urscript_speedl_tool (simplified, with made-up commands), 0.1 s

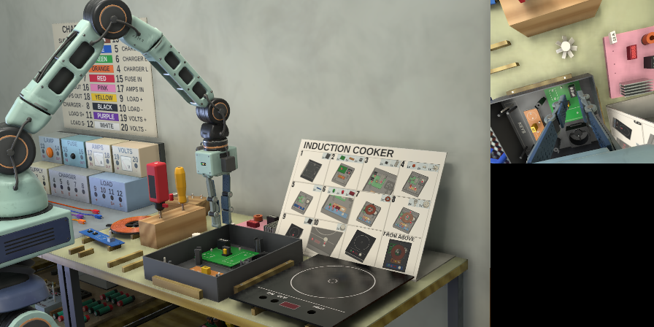R -96 517 1742, 0 100 0, 68 0 73, 26. Base. Camera 613, -1 21 98, 100 7 0

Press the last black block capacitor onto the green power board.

speedl(in_tool([0.000, 0.000, 0.000, 0.00, 0.00, 0.00]), a=5)
rq_move(208)
set_base([0.000, -0.019, 0.00])
